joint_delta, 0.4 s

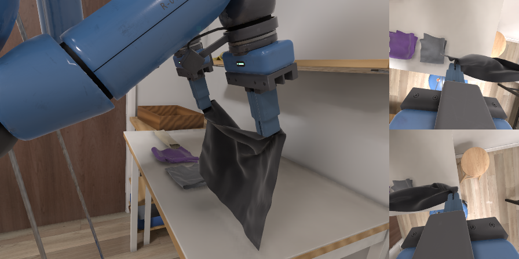R joints -4 -13 144 -2 -107 3, 390 -198 262, 41 0 -91, 0 -100 0, 2. L joints -41 -1 133 -17 -112 32, 391 25 262, 40 0 -91, 0 -100 0, 3. Torso joints 734. Base. Camera 134 -460 336, 43 87 -25, 90 -42 8

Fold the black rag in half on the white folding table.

R500500500500500500498 L500500500500500500497 B500500500
